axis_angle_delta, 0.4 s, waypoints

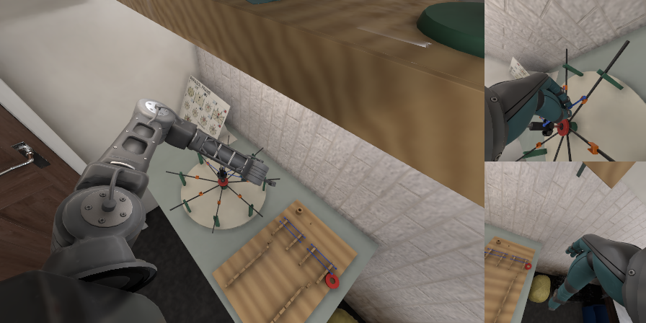R 362 -49 1300, 0 0 -100, 100 0 0, 96, tips 15 -12 123, 21 106 124, 4 106 125, -13 107 122. L 391 524 913, -30 16 -94, -49 -87 0, 0, tips 16 -40 124, 24 -54 125, 7 -54 125, -10 -42 58. Base. Camera 190 70 1642, 25 58 -78, 92 -40 0

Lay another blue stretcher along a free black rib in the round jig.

right position: 0.0 0.0 0.0
left position: -0.7 2.4 -0.5; rotation: 0.24 0.44 0.87 1.8; thumb: 0.0 -0.6 -0.1; index: -0.1 0.3 -0.1; middle: 0.0 0.3 -0.1; ring: 0.0 0.0 0.1
base: -0.1 0.0 0.0
